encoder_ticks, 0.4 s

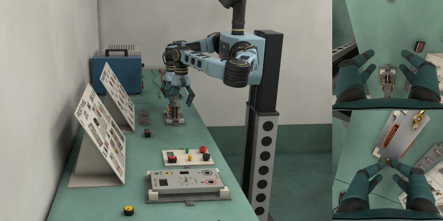R joints 76 31 -82 117 79 -96 51, 373 -56 114, 0 -1 -100, 84 55 0, 7, tips 16 -10 133, 19 14 131, -19 20 131, -19 -20 131. L joints 78 70 -74 132 -90 96 60, 363 235 161, 0 0 -100, 100 -1 0, 55, tips 19 36 131, 19 -35 131, -19 -35 131, -19 36 131. Torso joints 728. Base. Camera 581 1778 635, -9 -95 -31, -100 10 1
2908,2401,1117,3377,2947,950,2629,7,16,-10,133,19,14,131,-19,20,131,-19,-20,131,2938,2847,1205,3545,1023,3142,2735,55,19,36,131,19,-35,131,-19,-35,131,-19,36,131,728,0,0,2048

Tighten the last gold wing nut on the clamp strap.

2892,2411,1130,3390,2940,945,2801,13,22,-20,129,19,9,130,-19,19,131,-19,-20,131,2938,2847,1206,3546,1023,3142,2736,56,19,36,131,19,-36,131,-19,-36,131,-19,36,131,727,0,0,2048
